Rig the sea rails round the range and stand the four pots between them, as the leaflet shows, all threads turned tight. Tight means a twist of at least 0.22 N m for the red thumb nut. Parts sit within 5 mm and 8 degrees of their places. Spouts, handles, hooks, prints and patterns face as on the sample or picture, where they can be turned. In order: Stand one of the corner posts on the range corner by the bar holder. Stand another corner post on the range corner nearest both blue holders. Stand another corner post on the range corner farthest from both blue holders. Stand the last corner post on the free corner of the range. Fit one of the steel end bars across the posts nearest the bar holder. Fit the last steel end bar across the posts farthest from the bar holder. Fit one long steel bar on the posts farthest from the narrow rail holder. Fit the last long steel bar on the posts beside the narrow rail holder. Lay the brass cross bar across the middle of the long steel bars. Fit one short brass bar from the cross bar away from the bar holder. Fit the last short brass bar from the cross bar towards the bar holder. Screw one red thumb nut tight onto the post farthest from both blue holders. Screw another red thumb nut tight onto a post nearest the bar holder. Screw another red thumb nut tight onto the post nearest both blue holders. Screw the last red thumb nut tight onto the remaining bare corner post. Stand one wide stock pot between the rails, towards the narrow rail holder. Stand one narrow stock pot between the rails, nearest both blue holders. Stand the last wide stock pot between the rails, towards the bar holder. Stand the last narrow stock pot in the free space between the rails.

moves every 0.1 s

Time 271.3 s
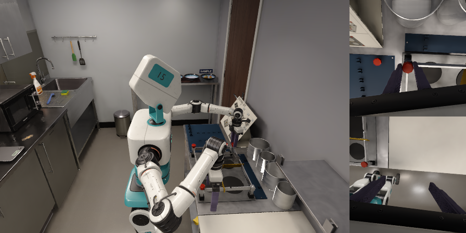C528 R542685413500600500498500400128e496650363 L614736576500600500514500401032e542666598

L500500500500553500500
L500500500500552501500
L499500500500552501500
L499500500500552500500
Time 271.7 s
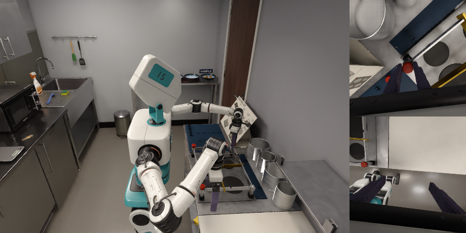C528 R543685413500600500498500400128e496650363 L614736576500600500442500418032e542665598

L500500500500552500500
L500500499500552500500
L500500499500549500500
L500500500500531500500
